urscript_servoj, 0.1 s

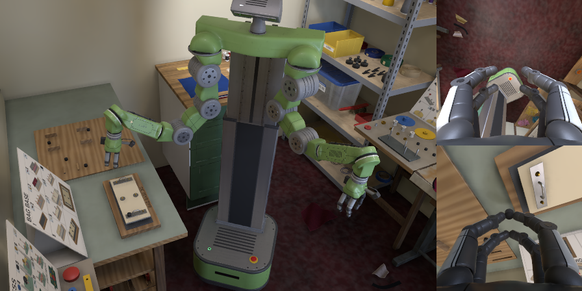R joints 53 -5 40 89 113 152 42, 327 -544 921, 5 -17 -98, 94 33 -1, 11, tips 18 -13 147, 18 14 146, -18 6 144, -18 -7 144. L joints 48 -27 80 64 111 159 -150, 326 471 945, 0 0 -100, 85 -52 0, 40, tips 18 28 147, 18 -28 146, -18 -28 146, -18 28 146. Torso joints 727. Base. Camera 1499 196 2031, -78 -17 -60, -25 97 4
servoj([0.9204, -0.0957, 0.7043, 1.5544, 1.9696, 2.6533, 0.7415]) # right
rq_move(233) # right
set_thumb([0.018, -0.013, 0.147]) # right
set_index([0.018, 0.014, 0.146]) # right
set_middle([-0.018, 0.006, 0.144]) # right
set_ring([-0.018, -0.007, 0.144]) # right
servoj([0.8439, -0.4769, 1.3934, 1.1245, 1.9286, 2.7759, -2.6099]) # left
rq_move(175) # left
set_thumb([0.018, 0.028, 0.147]) # left
set_index([0.018, -0.028, 0.146]) # left
set_middle([-0.018, -0.028, 0.146]) # left
set_ring([-0.018, 0.028, 0.146]) # left
set_torso([0.727])
set_base([0.000, 0.000, 0.0000])

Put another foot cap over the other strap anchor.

servoj([0.8540, -0.0699, 0.6976, 1.5296, 2.0054, 2.6298, 0.6788]) # right
rq_move(255) # right
set_thumb([0.018, -0.006, 0.144]) # right
set_index([0.018, 0.003, 0.142]) # right
set_middle([-0.018, 0.002, 0.143]) # right
set_ring([-0.018, -0.003, 0.143]) # right
set_base([0.000, 0.000, 0.0002])
